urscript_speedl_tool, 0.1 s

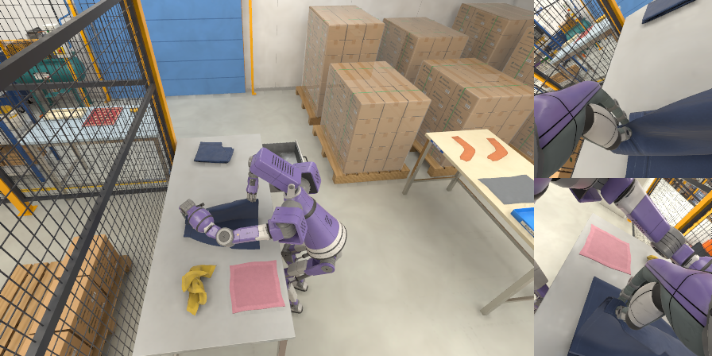R -67 1230 1158, 0 100 1, -18 1 -98, 0, tips 16 45 121, 20 61 125, 4 59 124, -12 56 122. L -477 1358 1125, 0 100 1, 57 1 -82, 0, tips 18 -45 122, 21 -60 125, 4 -56 124, -12 -52 122. Base. Camera 2262, 0 68 74, 100 -1 0

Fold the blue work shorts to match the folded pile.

speedl(in_tool([0.010, 0.075, 0.039, 0.18, -0.04, 0.00]), a=5) # right
rq_move(255) # right
set_thumb([0.000, 0.000, 0.000]) # right
set_index([0.000, 0.000, 0.000]) # right
set_middle([0.000, 0.000, 0.000]) # right
set_ring([0.000, 0.000, 0.000]) # right
speedl(in_tool([-0.005, 0.011, 0.010, 0.15, 0.10, 0.01]), a=5) # left
rq_move(255) # left
set_thumb([0.000, 0.000, 0.000]) # left
set_index([0.000, 0.000, 0.000]) # left
set_middle([0.000, 0.000, 0.000]) # left
set_ring([0.000, 0.000, 0.000]) # left
set_base([0.000, 0.000, 0.00])
